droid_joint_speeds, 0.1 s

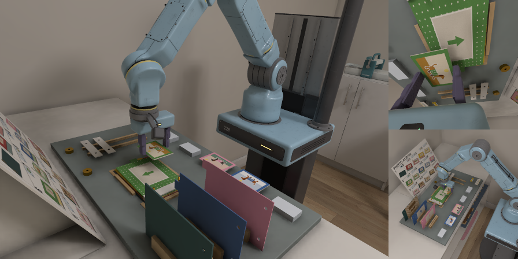R joints -5 41 -1 99 -11 46 81, 591 35 76, -1 0 -100, 100 0 -1, 59. Torso joints 504. Base. Camera 902 559 410, -61 -67 -41, -76 65 6

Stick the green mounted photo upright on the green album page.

[-0.17, 0.33, -0.03, -0.56, -0.07, 0.31, 0.05, 0.24, 0.000, 0.000, 0.000, 0.00]
